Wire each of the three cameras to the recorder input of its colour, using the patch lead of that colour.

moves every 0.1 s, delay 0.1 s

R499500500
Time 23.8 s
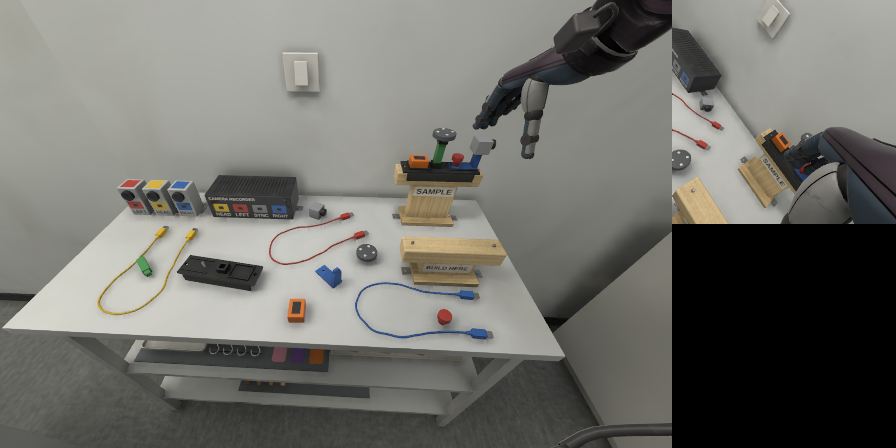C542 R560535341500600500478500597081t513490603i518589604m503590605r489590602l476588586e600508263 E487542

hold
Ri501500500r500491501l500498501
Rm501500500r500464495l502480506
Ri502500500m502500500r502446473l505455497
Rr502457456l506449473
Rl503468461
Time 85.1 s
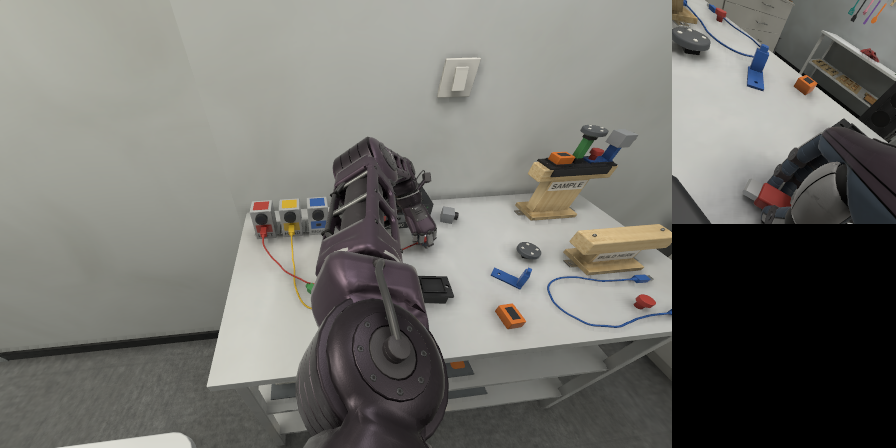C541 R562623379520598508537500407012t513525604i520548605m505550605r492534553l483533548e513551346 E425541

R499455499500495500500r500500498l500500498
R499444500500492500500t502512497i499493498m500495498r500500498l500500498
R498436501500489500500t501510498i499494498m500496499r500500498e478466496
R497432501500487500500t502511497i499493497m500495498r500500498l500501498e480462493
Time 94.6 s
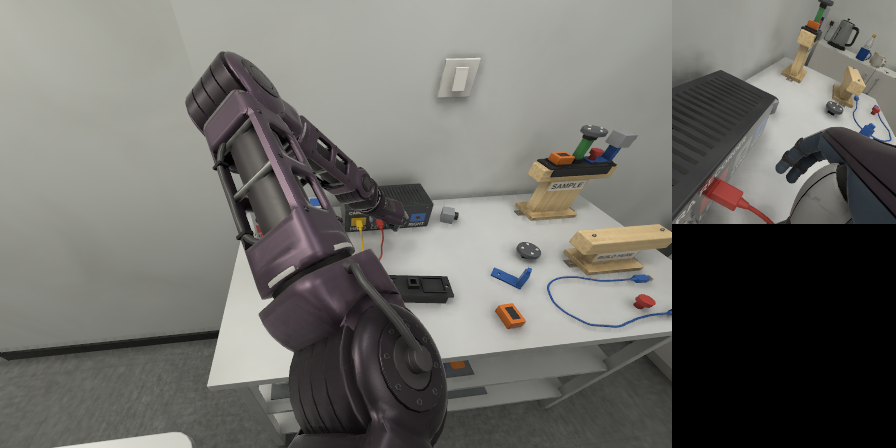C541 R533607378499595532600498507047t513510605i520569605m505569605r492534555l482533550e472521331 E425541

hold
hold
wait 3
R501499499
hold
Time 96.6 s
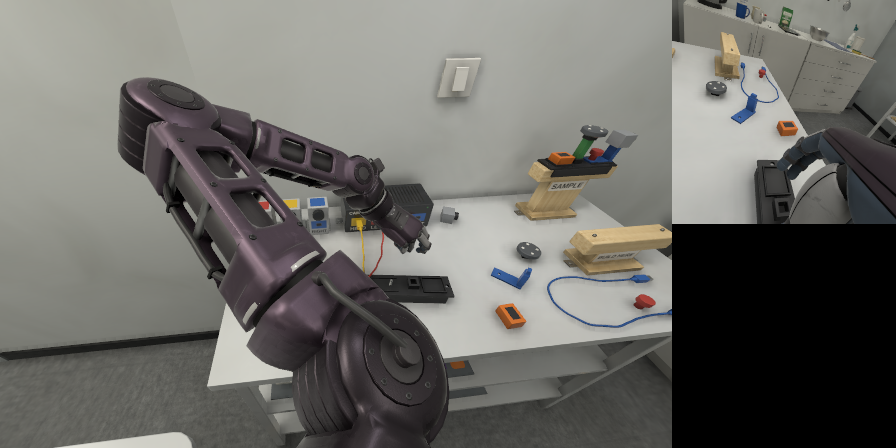C541 R538594348521593529581500441055t513506605i520573605m506573605r492534555l482533550e455525320 E425541

R504492478500515500500
R502496488500508500500
hold
hold
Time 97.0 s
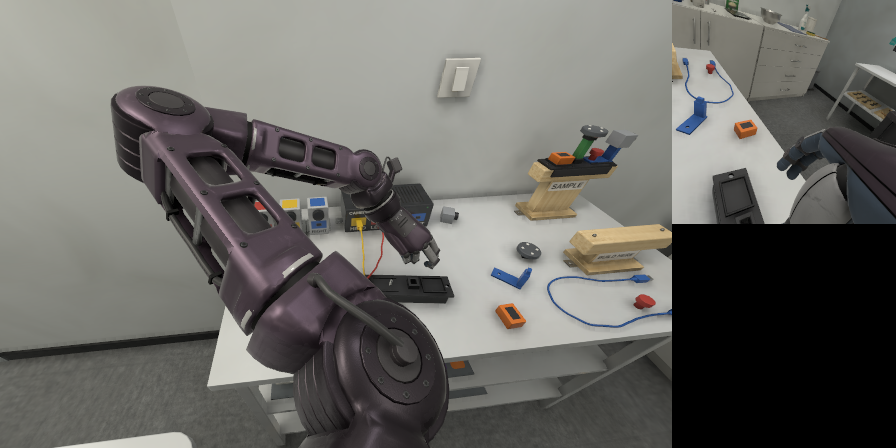C541 R540591338527593524565500424055t513506605i520573605m506573605r492534555l482533550e454526320 E425541

hold
hold
B497500501
B491500503
B484500505
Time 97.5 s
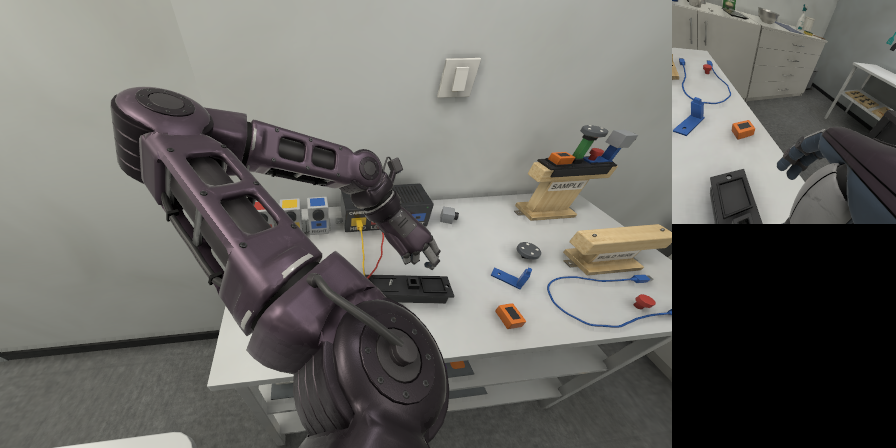C541 R540591338527593524565500424055t513506605i520573605m506573605r492534555l482533550e454526319 E425541

B477500507
B471500509
B465500511
B460500513
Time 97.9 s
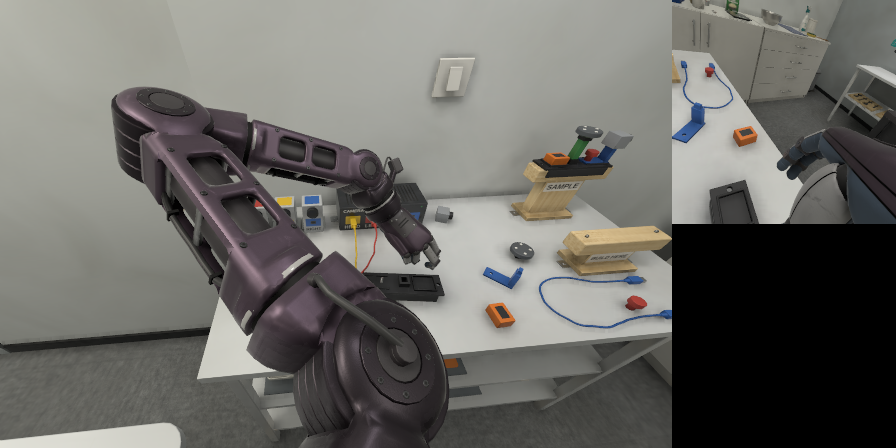C541 R540591338528593524565500424055t513506605i520573605m506573605r492534555l482533550e454526319 E425541

B455500515
B450499516
B444499518
B439499519
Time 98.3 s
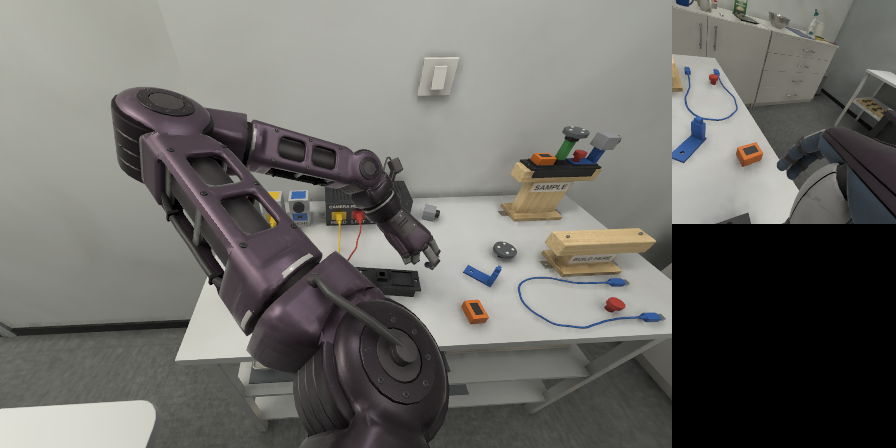C541 R540591338528593524565500424055t513506605i520573605m506573605r492534555l482533550e454526320 E425541

B435500521
B432499522
B430499523
B427499523
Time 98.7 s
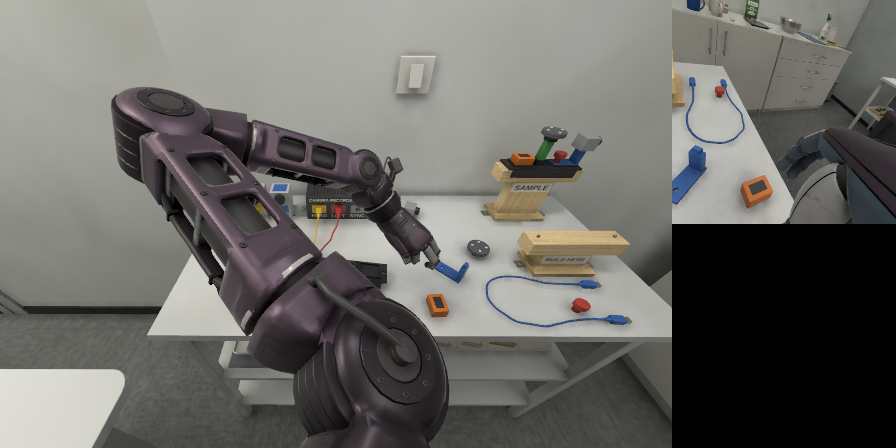C541 R540591338527593524565500424055t513506605i520573605m506573605r492534555l482533550e454526320 E425541

B426499524
B424499524
B423499525
B422499525
